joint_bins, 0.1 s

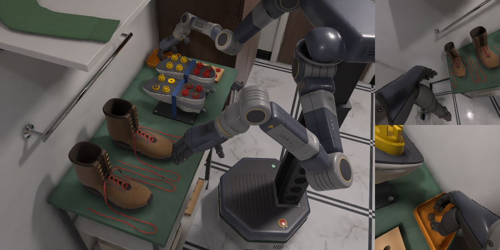R joints 8 43 61 50 -1 -64 -77, 560 -423 41, 0 0 -100, 98 20 0, 29, tips 15 25 124, 24 69 125, 6 69 125, -10 40 62, -22 40 54. L joints 89 70 -51 105 75 -95 3, 403 440 411, 0 0 -100, -100 0 0, 96, tips 15 12 123, 21 -106 124, 4 -106 125, -13 -107 122, -28 -104 102. Torso joints 709. Base. Camera 426 972 1144, 1 -65 -76, -100 -3 1

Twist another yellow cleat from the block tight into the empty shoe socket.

119 121 133 148 133 112 122 78 128 128 128 128 128 128 128 128 128 128 128 129 128 128 128 128 128 128 128 128 128 128 255 128 128 128 128 128 128 128 128 128 128 128 128 128 128 128 128 128 128 128
